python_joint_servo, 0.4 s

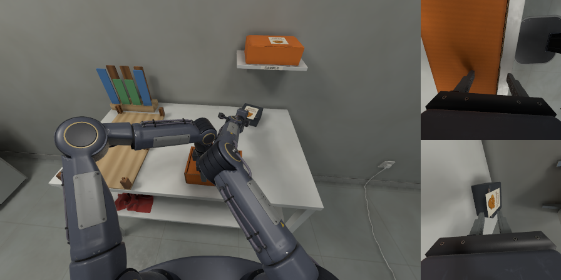R joints -36 84 -67 59 -21 14 -11, 796 -186 110, 80 -42 -43, 38 -20 90, 29. L joints 4 54 48 92 -58 73 -34, 472 20 89, 2 0 -100, -99 13 -2, 74. Torso joints 492. Base. Head 0 45. Camera 55 1 688, 70 0 -71, 0 -100 0
right.servo_j([-0.627, 1.469, -1.175, 1.031, -0.359, 0.244, -0.190])
right.gripper.move(0.029)
left.servo_j([0.078, 0.942, 0.835, 1.605, -1.012, 1.269, -0.586])
left.gripper.move(0.074)
torso.move(0.492)
base.move(0.000, 0.000, 0.000)
head.move(0.000, 0.787)

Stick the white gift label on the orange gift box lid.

right.servo_j([-0.581, 1.512, -1.185, 0.971, -0.355, 0.234, -0.174])
left.servo_j([0.078, 0.951, 0.832, 1.598, -1.006, 1.276, -0.591])
head.move(0.002, 0.787)
